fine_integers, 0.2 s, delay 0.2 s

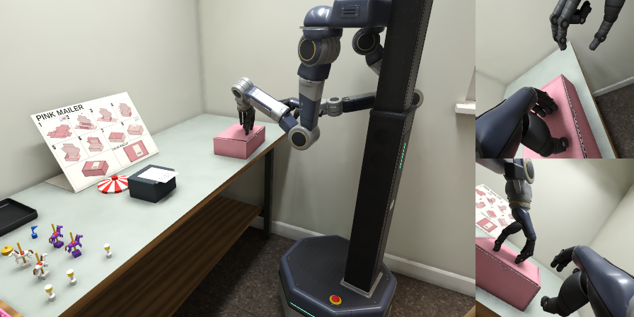R 352 -26 922, 69 21 -69, 66 20 73, 55, tips 15 12 124, 24 82 126, 6 82 125, -10 40 66, -21 39 60. L 433 114 880, 7 2 -100, -45 89 -1, 52, tips 15 -13 125, 21 -80 125, 4 -80 125, -12 -81 122, -27 -83 109. Base. Camera -376 1157 1324, 59 -70 -41, -77 -64 -2
35223,-2582,92187,15013,20263,8709,5478,1481,1204,12430,2380,8190,12552,644,8174,12527,-975,4009,6605,-2141,3901,5954,43289,11400,87964,-7081,29885,93,5198,1459,-1320,12490,2066,-8005,12535,400,-8032,12523,-1241,-8094,12191,-2728,-8266,10933,0,0,0

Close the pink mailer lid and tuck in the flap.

35337,-5007,93431,15248,20388,8428,5487,1492,1192,12429,2382,8187,12578,643,8100,12534,-976,4009,6607,-2157,3908,5899,43263,11408,87482,-7105,29877,58,5192,1564,-1320,12391,2092,-7979,12539,401,-8042,12522,-1245,-8113,12188,-2730,-8254,10946,-16,23,2
